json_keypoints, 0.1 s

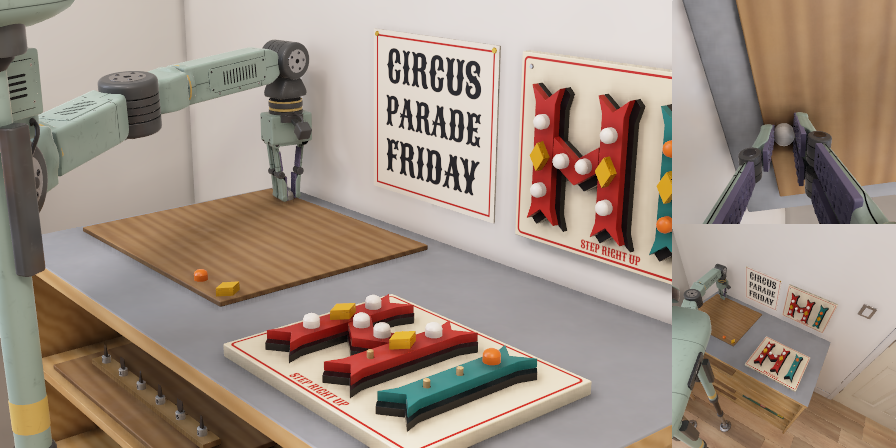R 932 -49 29, 0 0 -100, -80 60 0, 19. Base. Camera -750 -963 556, 86 42 -30, 43 -90 -1
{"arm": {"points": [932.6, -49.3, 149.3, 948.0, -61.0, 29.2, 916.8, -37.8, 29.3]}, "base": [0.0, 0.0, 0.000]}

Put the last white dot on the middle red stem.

{"arm": {"points": [932.4, -49.3, 159.2, 944.4, -58.3, 39.3, 920.4, -40.5, 39.2]}, "base": [-0.1, 0.0, 0.000]}
